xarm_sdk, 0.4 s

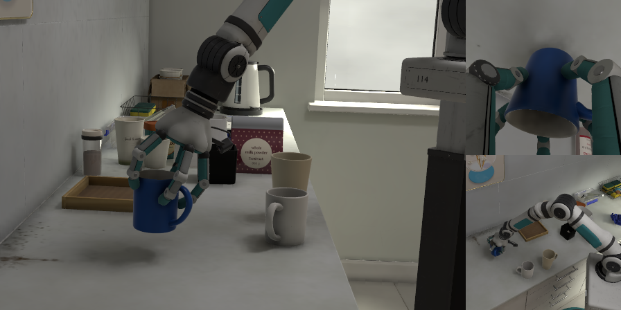R 735 -210 117, 38 -21 -90, 80 56 21, 74, tips 0 -42 146, 45 -15 146, 27 37 146, -28 39 146, -42 -14 146. Camera 1503 757 429, -69 -70 -20, -72 69 4
arm.set_servo_cartesian([734.6, -209.6, 117.3, 166.6, 22.3, 119.8])
arm.set_gripper_position(399)
arm.move_thumb(0.0, -42.0, 146.2)
arm.move_index(45.1, -14.9, 146.4)
arm.move_middle(26.8, 36.5, 146.3)
arm.move_ring(-28.0, 39.1, 146.1)
arm.move_little(-41.5, -13.9, 146.0)

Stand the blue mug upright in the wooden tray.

arm.set_servo_cartesian([704.8, -307.3, 118.2, 167.2, 22.3, 120.5])
arm.set_gripper_position(321)
arm.move_thumb(0.0, -15.0, 135.4)
arm.move_index(7.1, -1.0, 129.4)
arm.move_middle(2.9, 4.2, 128.5)
arm.move_ring(-5.2, 6.2, 130.2)
arm.move_little(-6.5, 0.1, 129.1)
